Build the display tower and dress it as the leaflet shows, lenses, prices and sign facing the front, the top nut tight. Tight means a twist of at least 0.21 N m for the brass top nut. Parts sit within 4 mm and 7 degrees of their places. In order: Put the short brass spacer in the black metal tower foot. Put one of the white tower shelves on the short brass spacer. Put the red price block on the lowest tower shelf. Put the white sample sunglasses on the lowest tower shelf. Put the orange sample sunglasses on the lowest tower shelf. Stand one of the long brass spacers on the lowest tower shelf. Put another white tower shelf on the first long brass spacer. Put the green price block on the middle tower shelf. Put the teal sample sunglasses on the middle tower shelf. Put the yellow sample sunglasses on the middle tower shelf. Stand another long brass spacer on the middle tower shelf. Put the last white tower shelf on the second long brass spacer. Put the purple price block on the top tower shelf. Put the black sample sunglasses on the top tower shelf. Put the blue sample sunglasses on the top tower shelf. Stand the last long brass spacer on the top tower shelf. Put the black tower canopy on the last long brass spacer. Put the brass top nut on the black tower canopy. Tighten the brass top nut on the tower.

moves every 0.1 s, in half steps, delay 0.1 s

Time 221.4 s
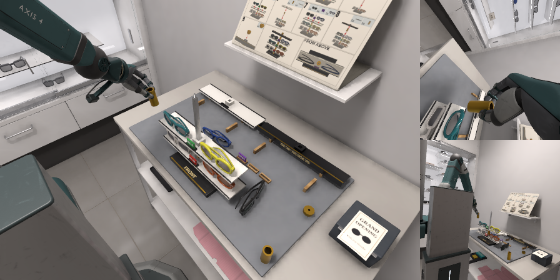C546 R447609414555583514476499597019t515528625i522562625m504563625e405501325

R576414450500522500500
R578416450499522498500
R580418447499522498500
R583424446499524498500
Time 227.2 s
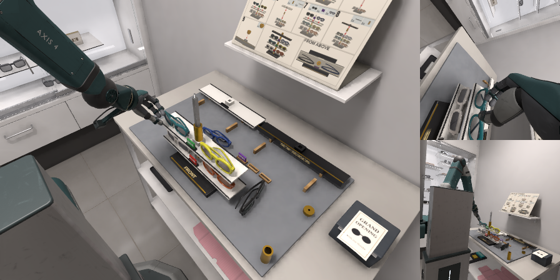C546 R450626401555583509483501598021t515528625i522565626m504562626e410502329

R438598547521472481500t500505500i500493500m500494500
R462614533531480478500t500505500i500493500m500494500
R490618514538490475500t500505500i500493500m500494500
R510610499543498476500t500505499i500493499m500495499
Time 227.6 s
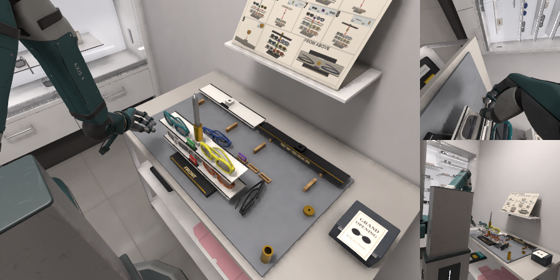C546 R440647411563571532464490593007t515534625i522557626m504555626e416518357

R515584489534502481500t500505500i499494499
R513556489523502486500t500505500
R508530493512502492500i500498500
R503512497505500496500
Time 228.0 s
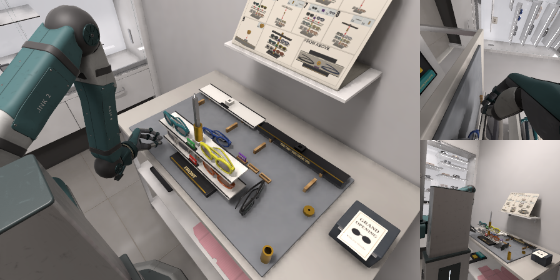C546 R444662410571554544463475590000t515539625i521551625m504551625e426549378

R501504497t500506498i500495498m500498499
Rt501512495i499491496m501496498
Rt501514494i499490496m501495498
Rt501505498i499496499m500499500
Rt501502500i499498500
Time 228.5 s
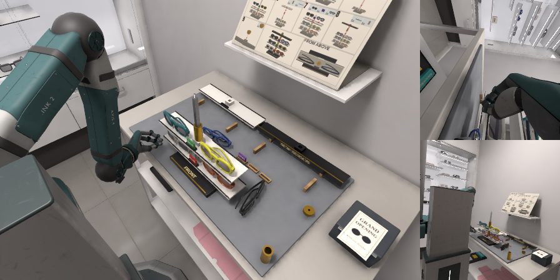C546 R444663410572553545463475589000t515542624i522550625m505549624e427553379

R503502503i499498499
R508506506500502500500
R509506508i500498499
R509502508t501504499m500500501
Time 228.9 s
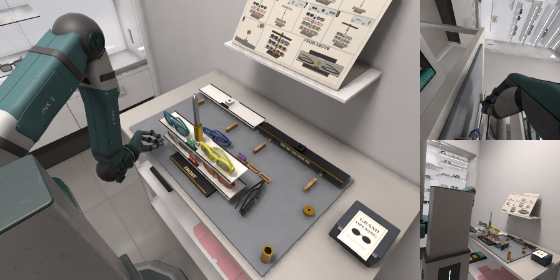C546 R445663410572553545463475589000t514540625i521549625m504549624e427553379

R508500506t501503499i500501500
R506500504m500501500
R506500504i501502500
R503500503500500500500
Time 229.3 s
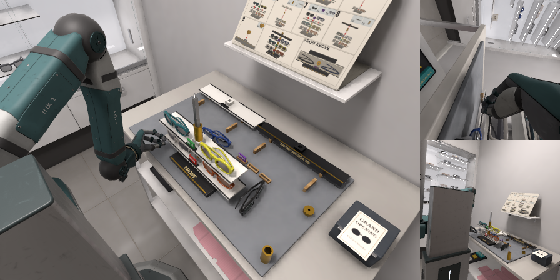C546 R446664412573553544464475590000t514539625i521549625m504549625e428553379

R503500501t501504498i501501500
hold
Ri500501500m500499500
Rt500504499
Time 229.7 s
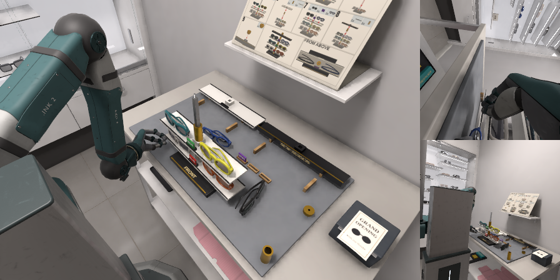C546 R447664412573553544464475590000t514539624i522548625m504550625e428553379

hold
hold
R484492490500498500500
R472482486501496502500i500503501m500501500
R467464502499498515500t501495500i501511502m500509501
